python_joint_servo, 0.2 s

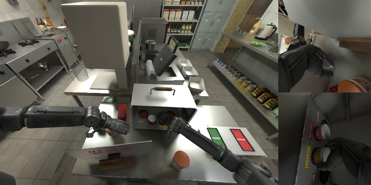R joints 24 38 -54 103 12 -50 2, 516 -146 35, 37 -30 -88, 65 76 2, 43, tips 12 10 104, 18 65 105, 3 66 105, -11 64 102, -23 61 92. L joints 83 59 -115 125 79 -28 -52, 386 119 125, 37 -7 -93, 29 95 5, 50, tips 12 -8 105, 18 -70 106, 3 -70 106, -11 -70 102, -23 -72 92. Torso joints 757. Base. Camera 135 5 671, 72 4 -70, 5 -100 0
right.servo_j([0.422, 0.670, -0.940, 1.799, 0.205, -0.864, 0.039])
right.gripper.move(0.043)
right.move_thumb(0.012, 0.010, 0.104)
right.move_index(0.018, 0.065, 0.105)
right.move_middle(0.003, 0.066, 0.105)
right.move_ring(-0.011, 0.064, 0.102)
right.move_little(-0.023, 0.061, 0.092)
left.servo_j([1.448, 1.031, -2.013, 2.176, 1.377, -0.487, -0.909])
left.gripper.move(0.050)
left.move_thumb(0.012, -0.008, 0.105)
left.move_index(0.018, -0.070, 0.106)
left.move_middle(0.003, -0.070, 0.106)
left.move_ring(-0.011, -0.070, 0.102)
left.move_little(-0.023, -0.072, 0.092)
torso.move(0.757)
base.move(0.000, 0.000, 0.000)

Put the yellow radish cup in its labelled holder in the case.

right.servo_j([0.422, 0.669, -0.941, 1.797, 0.204, -0.863, 0.038])
right.gripper.move(0.048)
right.move_thumb(0.012, 0.007, 0.104)
right.move_index(0.018, 0.068, 0.105)
right.move_middle(0.003, 0.069, 0.106)
right.move_ring(-0.011, 0.067, 0.102)
right.move_little(-0.023, 0.064, 0.092)
left.servo_j([1.448, 1.031, -2.013, 2.175, 1.378, -0.487, -0.910])
left.move_ring(-0.011, -0.071, 0.102)
